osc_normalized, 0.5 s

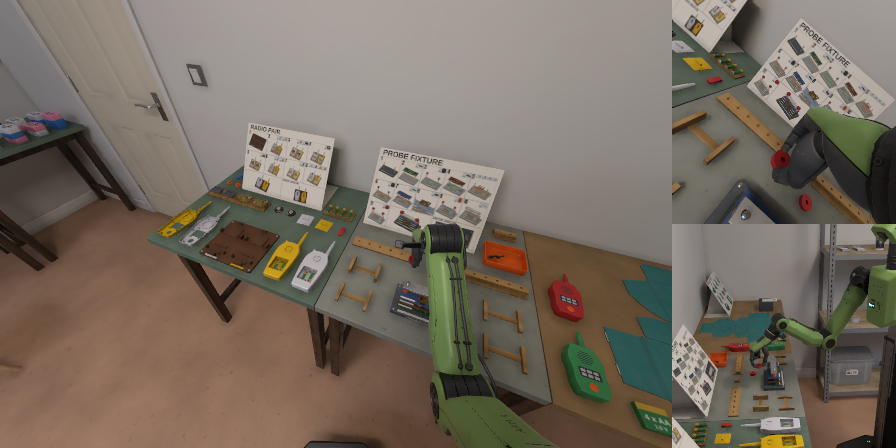R 596 -215 128, 1 0 -100, 98 -19 1, 13, tips 15 27 124, 15 66 125, 6 44 64, -10 42 57. Base. Camera 133 2 699, 73 2 -69, 2 -100 0

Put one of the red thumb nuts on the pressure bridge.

[-0.360, 0.128, 0.003, -0.006, -0.007, 0.095, 1.00, 0.000, 0.000, 0.000, 0.000, 0.000, 0.000, 0.000, 0.000, 0.000, -0.003, 0.008, -0.006, 0.000, 0.000, 0.000]
